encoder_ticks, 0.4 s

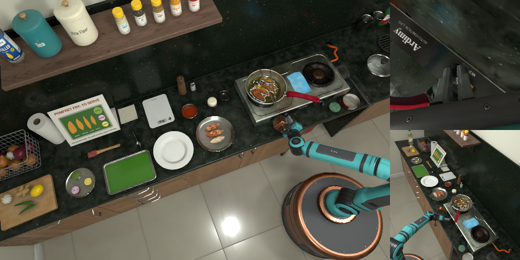R joints -45 -7 127 -85 53 57, 596 283 66, 90 -22 -37, -16 63 -76, 9. Base. Camera 53 914 1498, 39 -4 -92, -23 -97 -6
1540,1968,3495,1086,2646,2695,9,0,0,2048

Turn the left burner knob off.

1585,1942,3473,1245,2513,2821,8,0,0,2048
